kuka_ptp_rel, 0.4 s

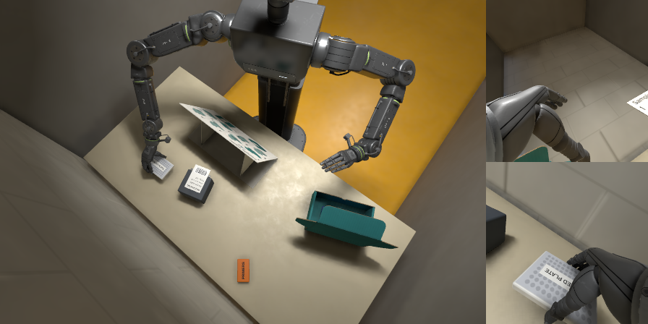R joints 49 68 -97 83 -5 -16 118, 491 -421 49, 15 20 -97, 95 -29 8, 81, tips 12 -9 104, 17 87 105, 3 86 106, -11 86 102, -23 88 85. L joints -45 49 15 113 1 49 53, 358 284 279, 64 -69 -34, -32 17 -93, 81, tips 12 10 103, 18 -88 105, 3 -89 106, -10 -90 103, -24 -88 86. Torso joints 839. Base. Camera 759 168 1264, -31 -16 -94, -32 94 -6

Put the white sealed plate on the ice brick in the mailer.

R: PTP_REL {A1 12.00, A2 4.24, A3 -2.84, A4 17.44, A5 13.11, A6 -19.10, A7 -16.87}
R: GRIP(67.3)
R: SET_thumb({thumb_x 0.8, thumb_y 4.5, thumb_z -0.9})
R: SET_index({index_x -0.9, index_y -4.0, index_z 0.0})
R: SET_middle({middle_x 1.0, middle_y -1.8, middle_z 0.1})
R: SET_ring({ring_x -0.8, ring_y -2.4, ring_z -0.2})
L: PTP_REL {A1 0.26, A2 0.09, A3 -0.18, A4 -0.11, A5 0.01, A6 -0.12, A7 0.06}
